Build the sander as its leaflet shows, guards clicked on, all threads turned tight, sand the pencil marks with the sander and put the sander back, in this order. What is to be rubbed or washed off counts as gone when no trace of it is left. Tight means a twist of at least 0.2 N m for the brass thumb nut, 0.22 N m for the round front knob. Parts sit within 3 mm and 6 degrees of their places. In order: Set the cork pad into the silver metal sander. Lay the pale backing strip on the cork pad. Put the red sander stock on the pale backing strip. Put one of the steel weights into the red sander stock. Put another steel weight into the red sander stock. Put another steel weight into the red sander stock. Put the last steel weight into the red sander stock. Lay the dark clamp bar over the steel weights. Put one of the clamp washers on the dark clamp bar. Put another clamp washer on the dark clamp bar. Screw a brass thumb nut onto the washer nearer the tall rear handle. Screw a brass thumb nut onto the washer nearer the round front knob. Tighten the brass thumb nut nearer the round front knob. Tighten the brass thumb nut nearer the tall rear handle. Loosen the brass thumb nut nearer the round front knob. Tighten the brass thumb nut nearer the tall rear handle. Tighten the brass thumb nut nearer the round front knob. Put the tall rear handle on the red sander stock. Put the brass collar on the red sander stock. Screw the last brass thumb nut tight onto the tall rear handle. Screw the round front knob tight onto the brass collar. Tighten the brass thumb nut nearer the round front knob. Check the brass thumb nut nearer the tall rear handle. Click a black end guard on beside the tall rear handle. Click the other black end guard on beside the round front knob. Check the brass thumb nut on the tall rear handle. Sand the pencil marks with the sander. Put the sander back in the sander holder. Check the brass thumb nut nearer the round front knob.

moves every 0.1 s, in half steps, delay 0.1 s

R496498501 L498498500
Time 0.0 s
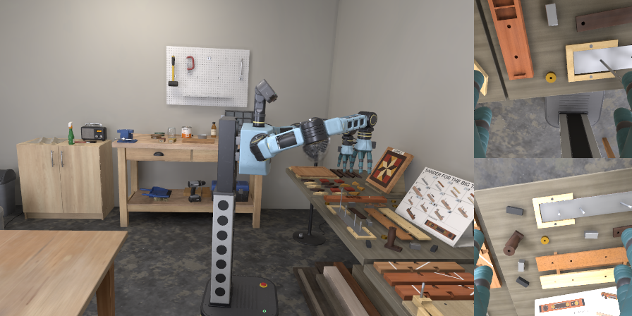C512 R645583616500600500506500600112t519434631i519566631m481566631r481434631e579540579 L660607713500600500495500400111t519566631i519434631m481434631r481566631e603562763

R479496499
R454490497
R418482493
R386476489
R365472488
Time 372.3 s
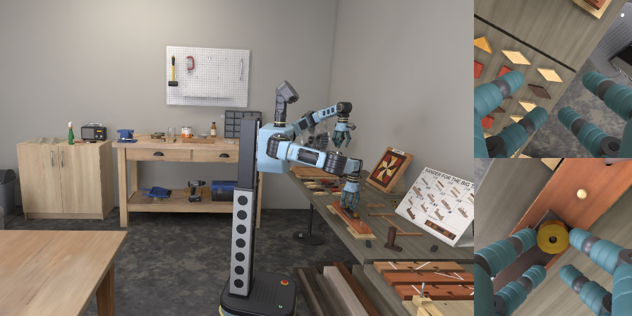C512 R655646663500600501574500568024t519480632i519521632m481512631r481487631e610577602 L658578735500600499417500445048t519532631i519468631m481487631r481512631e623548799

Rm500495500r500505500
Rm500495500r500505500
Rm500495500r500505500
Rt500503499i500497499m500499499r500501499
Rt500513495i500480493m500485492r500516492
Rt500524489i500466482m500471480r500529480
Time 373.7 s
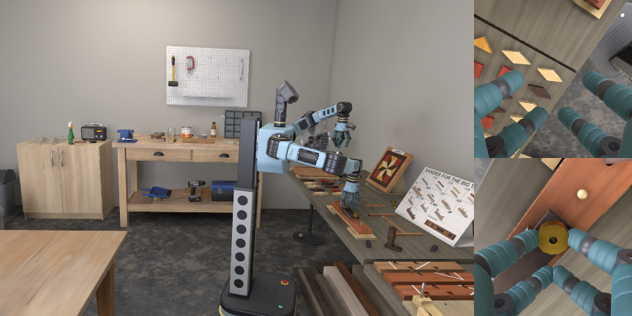C512 R655646663500600501575500566019t518483630i519518631m481505629r481495630e610577602 L658578735500600499417500445048t519532631i519468631m481487631r481512631e623548799

R495498497500526500500
R493498496500530500500
R495498495500532500500
R495498495500528500500
R497498495498524500500
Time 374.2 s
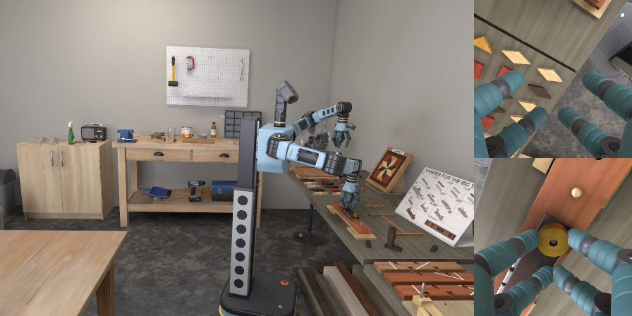C512 R654646663500600501585500552018t519484630i519518631m481505629r481495630e610577601 L657578736500600499417500445048t519532631i519468631m481487631r481513631e623548799

R498498492500518500500
R498498492500516500500
R498498492500516500500
R498498492500518500500
R498498492498524500500
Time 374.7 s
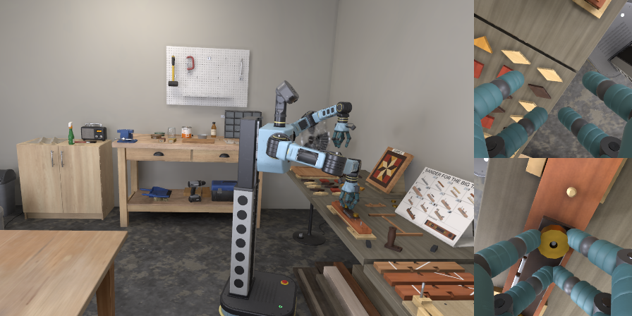C512 R654646663500600501591500542017t519484629i519518631m481505629r481495630e610577601 L658578736500600499417500445048t519532631i519468631m481487631r481513631e623548799

R496498491498532500500
R496498491500538500500
R494498491500542498500
R492498492500544498500
R490498494500544500500t500526487i500459472
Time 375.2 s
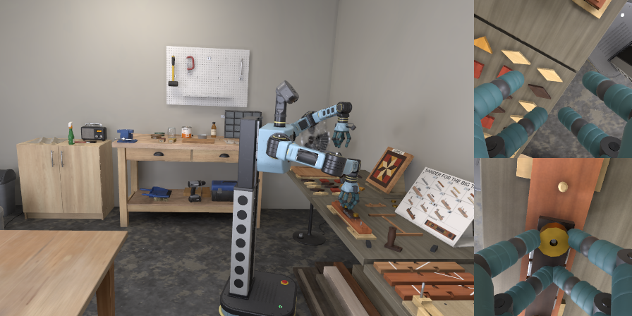C512 R653646662501600500598499520018t519484629i519518631m481505629r481495630e609578600 L658578735500600499416500445048t519532631i519468631m481487631r481512631e623548799

R491498496500544500500
R491498496500544500500
R491498498500544500500
R491500498500544500500
R491500498500536500500
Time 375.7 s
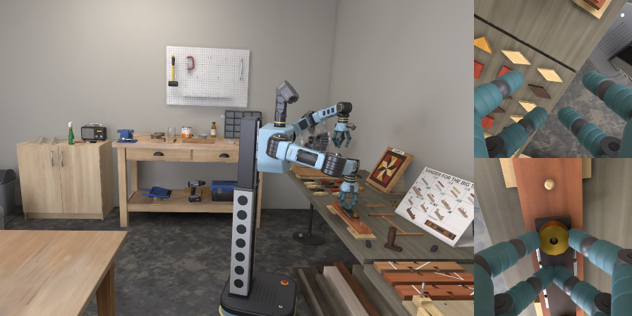C512 R652646662501600500600499491018t517483630i519518631m481505629r481495630e608578599 L658578735500600499417500445048t519532631i519468631m481487631r481512631e623548799

R493500498500528500500
R500498498500492500500
R500498498500486500500
Rt503526487i499458472
Ri498458472
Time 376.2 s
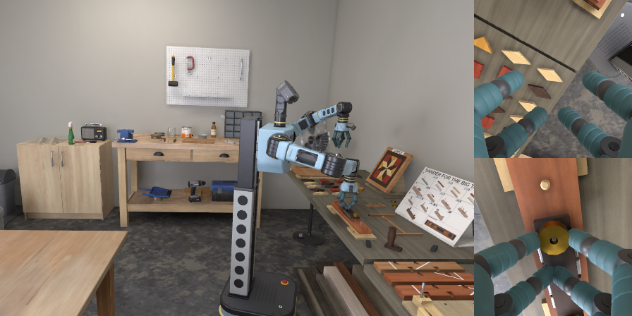C512 R652646662501600500600499490019t517483630i519518631m481505629r481495630e608578599 L658578735500600499417500445048t519532631i519468631m481487631r481512631e623548799

Ri498458472
Rt501516493i499472486m500477485r500523485
Rt500503499i500495498m500496498r500504498
Rt500498500i500502500m500502500r500498500
Rt500496500i500504500m500504500r500496500
Rt500492500i500507500m500511500r500489500
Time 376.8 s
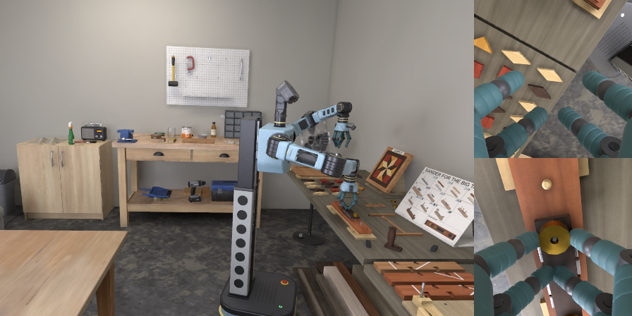C512 R652646662501600500599499490024t517481630i519522631m481507630r481493630e608578599 L658578735500600499417500445048t519532631i519468631m481487631r481513631e623548799

Rt501489501i500508500m500516501r500484501
Rt501494501i500505500m500515501r500485501
Rt501500501i500499500
Rm500505500r500495500
Rm500503500
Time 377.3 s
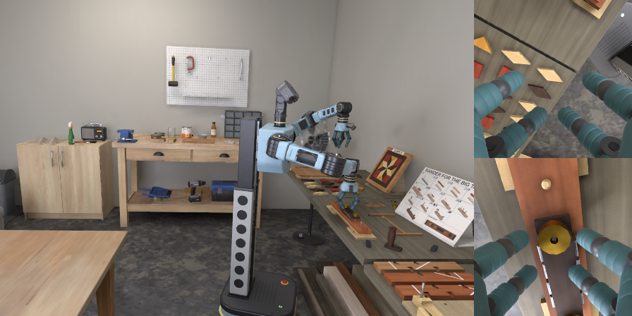C512 R652646662501600500599499489036t518474631i519526631m481523631r481476631e608578599 L658578735500600499417500445048t519532631i519468631m481487631r481513631e623548799

Ri500499500
Rr500499500
hold
hold
R500500500
hold
R500500498500500502500
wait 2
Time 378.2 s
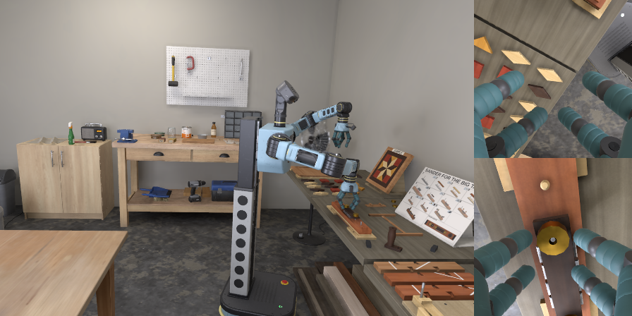C512 R652646662500600500599500489034t518475631i519525631m481525631r481475631e608578599 L658578735500600499417500445048t519532631i519468631m481487631r481512631e623548799

hold
Rt500505500i500495500m500496500r500505500
hold
Rt500505500i500494500m500496500
Rt500505500i500494500m500496500r500505500
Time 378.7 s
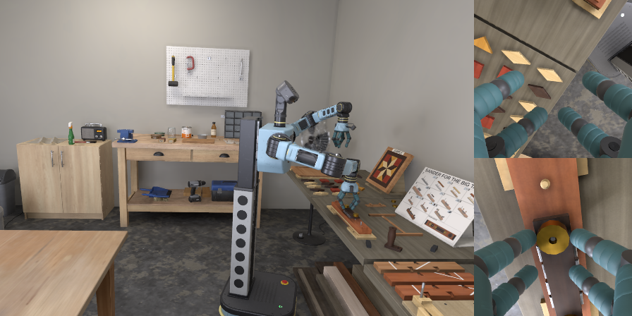C512 R652646661500600500599500489025t518480631i519521631m481522631r481479631e608579599 L658578735500600499417500445048t519532631i519468631m481487631r481513631e623548799

Rt500501500i500494500m500496500r500505500
Ri500500499m500496500
Ri500500499m500496500r500505500
Rm500496500r500505500
Rm500496500
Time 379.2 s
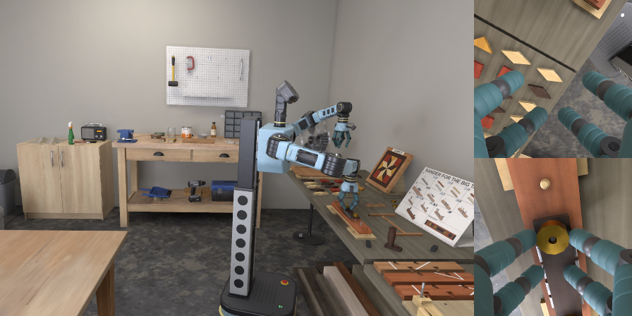C512 R652646661500600500599500489025t518480631i519521631m481516631r481486631e608578599 L658578735500600499417500445048t519532631i519468631m481487631r481512631e623548799

Rm500496500r500505500
Rm500496500r500505500
Rm500496500
Rm500501500r500505500
Rr500505500
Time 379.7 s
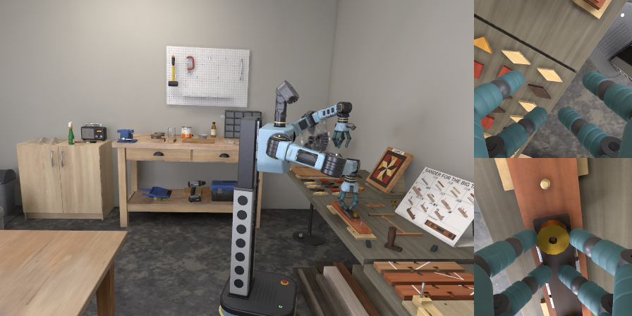C512 R652646661500600500599500489025t518480631i519521631m481512631r481492631e608579599 L658578735500600499417500445048t519532631i519468631m481487631r481512631e623548799

Rt500506498i500492498m500494498r500506497
Rt500517493i500476490m500477489r500520488
Rt500526487i500463479m500464477r500531476
Rt500528485i500460474m500464473r500533473
hold
Rt501527486m500466474
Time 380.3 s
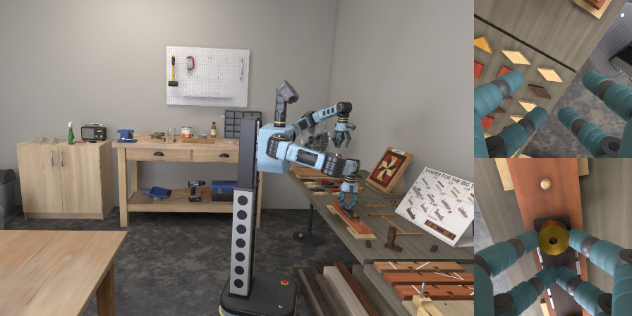C512 R652646661500600500600500490019t518483630i519518630m481507629r481497629e608579599 L658578735500600499417500445048t519532631i519468631m481487631r481513631e623548799

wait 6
R500496498500498500500
R500496498500494500500
R500496500500492500500
R500496500500490500500
hold
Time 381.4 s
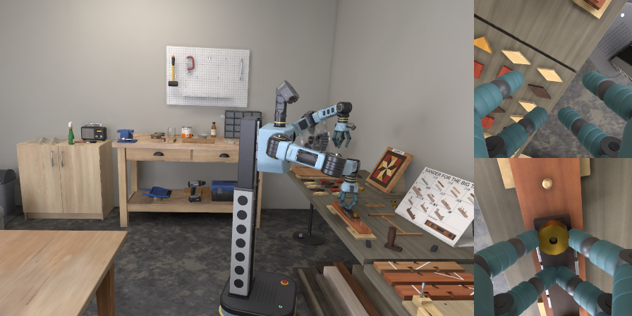C512 R652646661500600500600500494019t518483630i519518630m481507629r481497629e609578600 L658578735500600499417500445048t519532631i519468631m481487631r481512631e623548799

hold
hold
hold
R500496500502498500500
R500496500502494500500
R500496500500492500500
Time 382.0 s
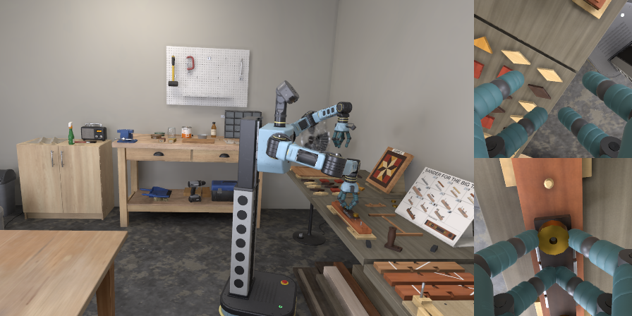C512 R652646661500600500600500497019t518483630i519518630m481507629r481497629e609578600 L658578735500600499417500445048t519532631i519468631m481487631r481512631e623548799

R500496500500492500500
hold
hold
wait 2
R500496500502496500500
R500496500502494500500
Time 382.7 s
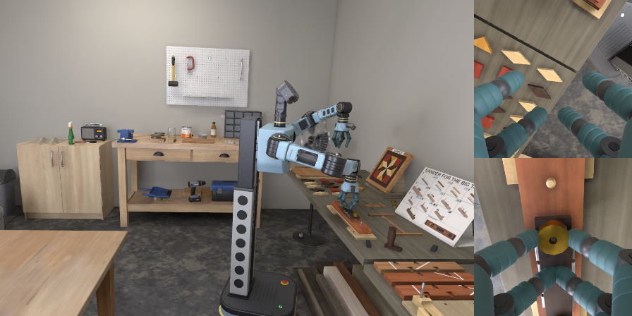C512 R652646661500600500600500501019t519483630i519518630m481507629r481497629e609578600 L658578735500600499417500445048t519532631i519468631m481487631r481512631e623548799

R500496500500492500500
R500496500500492500500
hold
hold
hold
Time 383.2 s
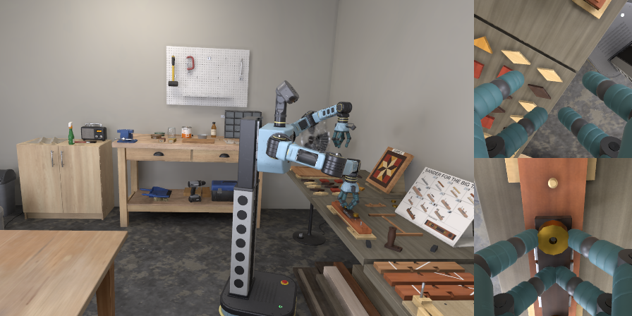C512 R653646661500600500600500506018t519483630i519518630m481507629r481497629e609578600 L658578735500600499417500445048t519532631i519468631m481487631r481512631e623548799

hold
R500496500502496500500
R500496500502494500500
R500496500500492500500
R500496500500492500500
hold
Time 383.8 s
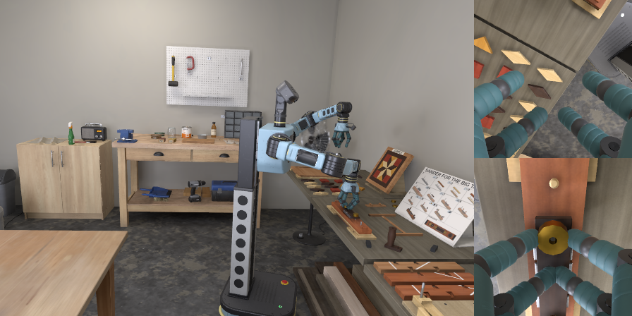C512 R653646661500600500600500509018t519483630i519517630m481507629r481497629e609578600 L658578735500600499417500445048t519532631i519468631m481487631r481513631e623548799

hold
hold
hold
R500496500502492500500
R502496500502486500500
R502496500500480500500
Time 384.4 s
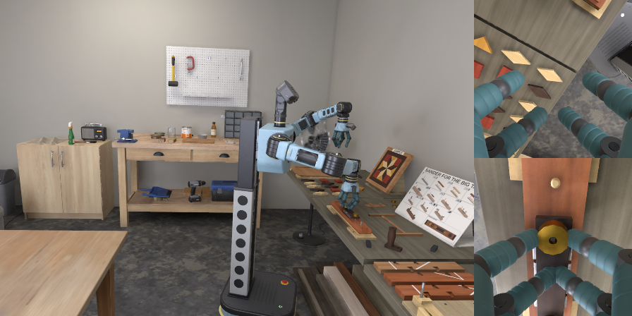C512 R653646661500600500599500512018t519483630i519517630m481507629r481497629e609578600 L658578735500600499417500445048t519532631i519468631m481487631r481513631e623548799

R502496500500476498500
R502496501500472498500t499526487i501461475
R504496501500470500500i501461475
R504496501500466500500i501461475
R504496501500462500500i501462475
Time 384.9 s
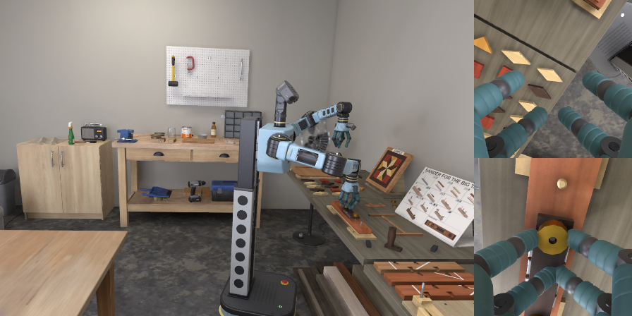C512 R654646662500600500596500529018t519483630i519517630m481507629r481497629e610578601 L658578735500600499417500445048t519532631i519468631m481487631r481513631e623548799

R504496501502460500500i501462475
R505496503502460500500i501462475
R505496503502460500500i502462475
R505496503500460500500i502462475
R505496503500460500500i502462475
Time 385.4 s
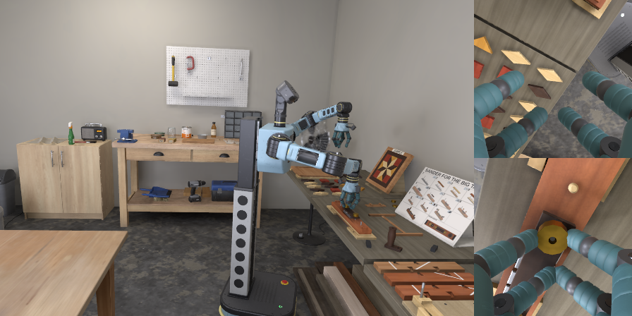C512 R655646662500600500585500553018t519483630i519517630m481507629r481497629e610577602 L658578735500600499417500445048t519532631i519468631m481487631r481513631e623548799

R503496503500462500500i502462475
R503496503500472500500i502462475
Ri502462475
Ri502462475
Ri502462475
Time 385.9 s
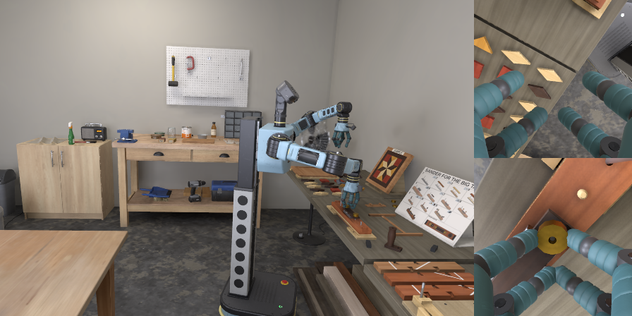C512 R656646663500600500572500569018t519483630i519517630m481507629r481497629e611577603 L658578735500600499417500445048t519532631i519468631m481487631r481512631e623548799

Ri502462475
Ri502462475
R498498500i502462475
Ri502462475
Ri502462475
Ri502462475
Rt500517493i502474487m500478486r500521486
Rt500503499i500495498m500496498r500504498
Rt500498500i500502500m500502500r500498500
Rt500497500i500504500m500505500r500495500
R498500499t500493500i500508500m500512500r500487500
Rt500491500i500509500m500514501r500482501
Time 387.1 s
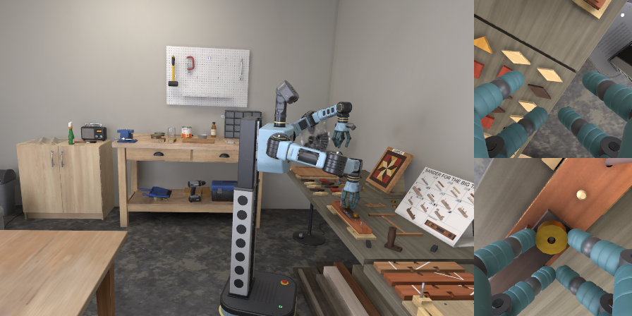C512 R656646663500600500572500569027t519478630i519521630m481512630r481492629e611577603 L658578735500600499417500445048t519532631i519468631m481487631r481513631e623548799

Ri500504501m500513502r500483502
Rt500500501m500508501
Rr500494501
hold
hold
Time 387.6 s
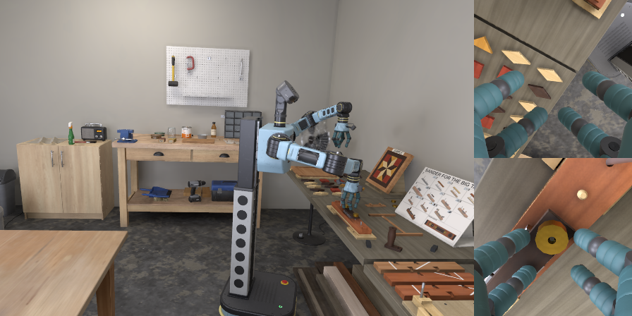C512 R656646663500600500572500569034t519475631i519525631m481525631r481475631e611577603 L658578735500600499417500445048t519532631i519468631m481487631r481512631e623548799

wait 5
R491496506
R484494512
R478492518
R478492518
R483494515
hold
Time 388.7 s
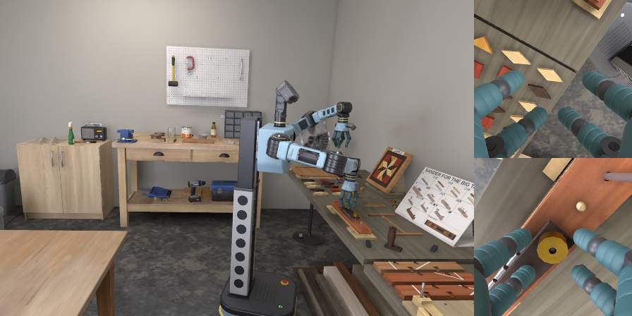C512 R653645666500600500572500569034t519475631i519525631m481525631r481475631e611577603 L658578735500600499417500445048t519532631i519468631m481487631r481512631e623548799

hold
hold
hold
Rt500506500i500495500m500496500r500504500
hold
Rt500506500i500495500m500496500r500505500
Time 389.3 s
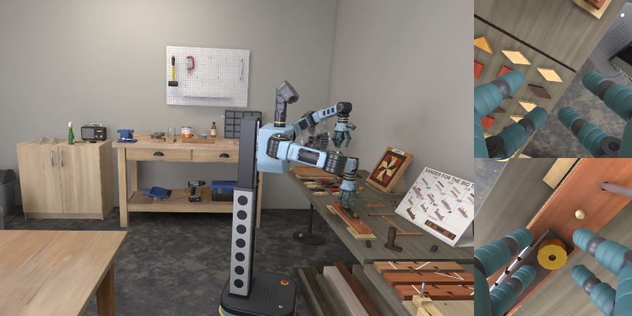C512 R652645666500600500572500569027t519479631i519522631m481523631r481478631e611577603 L658578735500600499417500445048t519532631i519468631m481487631r481512631e623548799

Rt500505500i500495500m500496500r500504500
Ri500495500m500496500r500504500
Rm500496500r500504500
Rt500503499i500496499m500496499r500504499
Rt500508497i500489496m500490497r500511497
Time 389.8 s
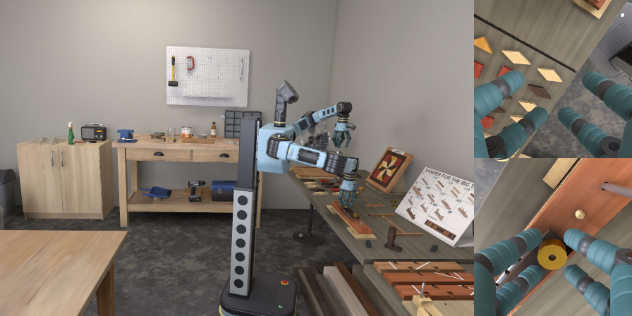C512 R652645666500600500572500569016t519484631i519516631m481517631r481483631e611577603 L658578735500600499417500445048t519532631i519468631m481487631r481513631e623548799

Rt499500500i500499500m500499500r500501500
Rt500498501i500502501r500499501
Rm500503502
hold
Rt500499500
hold
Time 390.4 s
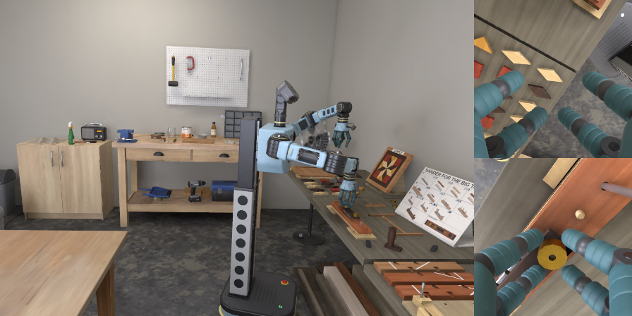C512 R652645666500600500572500569015t519484631i519516631m481516631r481484631e611577603 L658578735500600499417500445048t519532631i519468631m481487631r481512631e623548799

R498500499500502498500t500502500i500498500m500498500r500501500
R498500499500512498500t500502500i500499500
R498500499500532500500t500501500m500499500
R498498499500570500500
R498498499502608500500
R498498499501634498500
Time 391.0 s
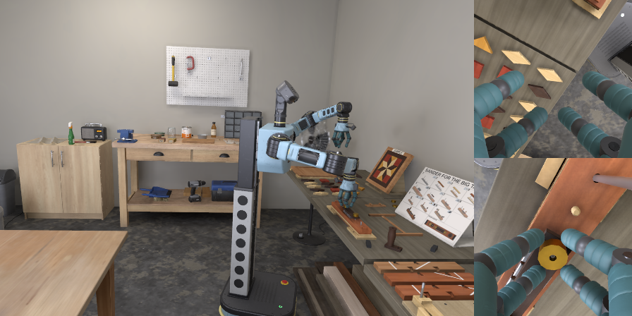C512 R652645666500600500590500544013t519485631i519515631m481515631r481485631e611577603 L658578735500600499417500445048t519532631i519468631m481487631r481512631e623548799

R498498499500648500500
R498500499500652500500
R498500499500654500500
R498500499500654498500
R498498499500654498500
